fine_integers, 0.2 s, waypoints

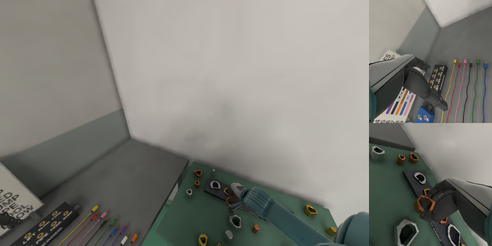R 306 -391 66, 0 0 -100, 89 -46 0, 42, tips 15 18 124, 24 74 125, 6 74 125. L 409 341 257, 0 0 -100, -100 0 0, 96, tips 15 12 123, 21 -106 124, 4 -106 125. Base. Head -25 30. Camera 108 -38 690, 79 -36 -50, -42 -91 0
30635,-39142,6592,26765,16352,12,4152,1535,1763,12448,2369,7416,12549,603,7414,12529,40869,34104,25688,22205,-22214,9,9600,1521,1200,12309,2116,-10567,12423,410,-10621,12529,0,0,0,-4349,5228

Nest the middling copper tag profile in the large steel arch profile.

28149,-44729,6592,27209,15503,-104,2652,1657,3957,11956,2265,6279,12344,563,6272,12163,40851,34119,25695,22207,-22221,-1,9600,1521,1200,12309,2116,-10567,12423,410,-10621,12529,-6,7,-1,-4327,5246
